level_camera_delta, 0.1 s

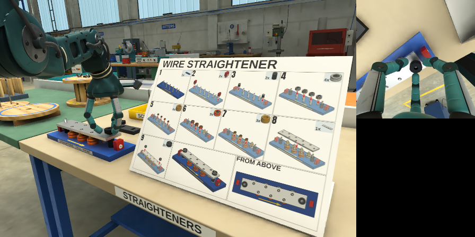R -211 219 680, -2 100 -6, -23 -6 -97, 37, tips 0 -27 153, 23 13 153, -23 14 152. Base. Camera 295, -1 28 96, 100 5 0

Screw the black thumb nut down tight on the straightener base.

R500500499500501500492t500506500i496498500m504498500 B500500500
